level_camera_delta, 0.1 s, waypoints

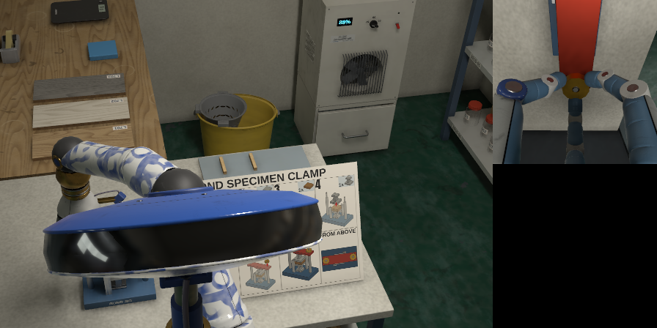R -343 1181 1131, -1 100 -2, -28 -2 -96, 25, tips 0 -19 146, 18 11 147, -19 11 146. Base. Camera 1362, 1 64 77, 100 -2 0

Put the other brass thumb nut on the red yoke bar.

R501503500501500499485t499506497i489495495m511494495 B500500500
